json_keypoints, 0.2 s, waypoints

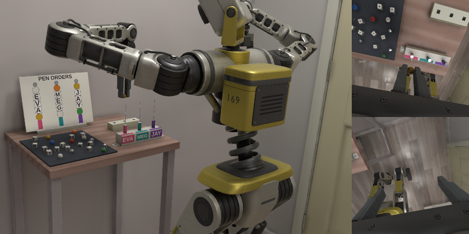R 278 -275 271, 0 0 -100, 0 -100 0, 110. L 375 162 177, 0 1 -100, 4 -100 -1, 14. Base. Camera -796 860 501, 75 -60 -28, -61 -79 6
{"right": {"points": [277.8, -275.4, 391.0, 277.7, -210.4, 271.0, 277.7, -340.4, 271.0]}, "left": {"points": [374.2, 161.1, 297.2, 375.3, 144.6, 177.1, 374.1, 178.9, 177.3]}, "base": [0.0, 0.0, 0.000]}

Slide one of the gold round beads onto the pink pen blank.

{"right": {"points": [277.8, -275.4, 391.1, 277.7, -210.3, 271.1, 277.7, -340.3, 271.1]}, "left": {"points": [370.6, 156.3, 297.6, 371.3, 146.2, 177.5, 370.5, 166.7, 177.6]}}
